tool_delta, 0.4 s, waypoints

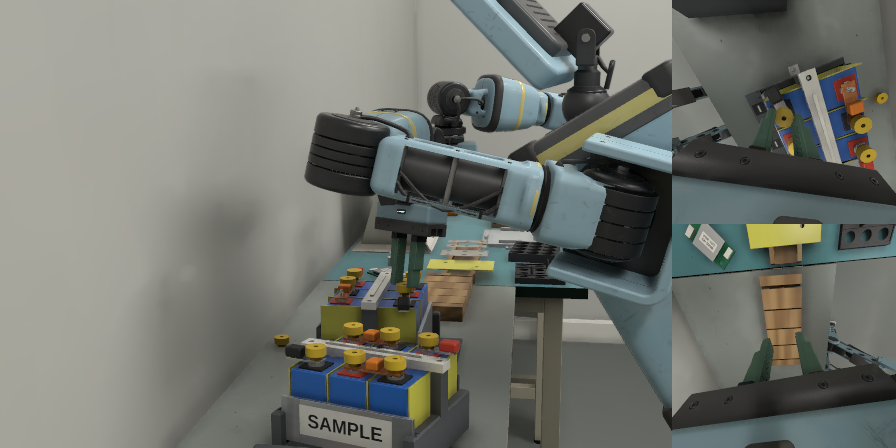R 224 311 1881, 0 100 -1, 100 0 -5, 32. L 103 362 1442, -11 99 -12, -70 1 72, 24. Base. Camera 511, 0 18 98, 100 2 0

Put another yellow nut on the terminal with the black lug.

R500500500 L499500506500500500476 B500500500
